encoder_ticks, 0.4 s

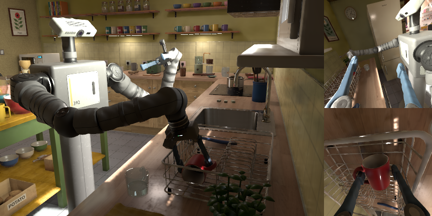R joints 77 14 -58 55 -143 104 77, 729 -77 77, 19 29 -94, -94 -21 -26, 85. L joints 24 42 45 122 -80 121 -79, 278 310 379, 10 -99 -7, -91 -6 -41, 124. Camera 1104 -815 492, -55 80 -25, 83 56 -1
2921,2212,1388,2679,424,3234,2926,85,2324,2522,2561,3441,1139,3425,1152,124

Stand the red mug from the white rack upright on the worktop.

2907,2198,1389,2659,423,3210,2927,45,2324,2522,2561,3441,1139,3425,1152,124
